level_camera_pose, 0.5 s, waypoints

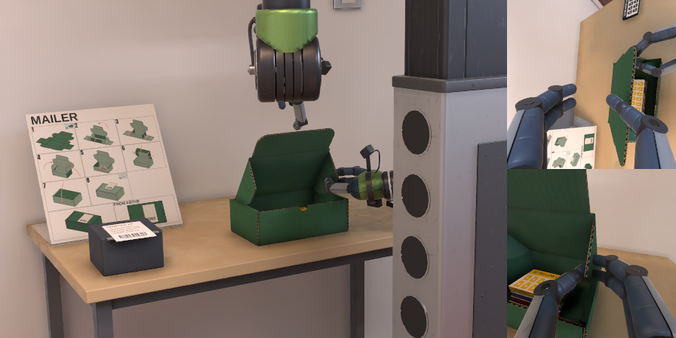R 163 386 1753, -63 5 77, 76 -17 63, 0, tips 0 -8 144, 12 8 145, -12 6 144. L 76 230 1718, 2 67 74, 31 70 -64, 43, tips 0 30 145, 12 -30 147, -12 -30 147. Base. Camera 492, -1 20 98, 100 3 0
R541596688437505577576483563000t500500500i500500500m500500500 L519558679502567574531570436043t500500500i500500500m500500500 B500500500

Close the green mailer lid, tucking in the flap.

R541597688437505577576483563000t500518490i500472484m500497499 L519562674504570571533566433043
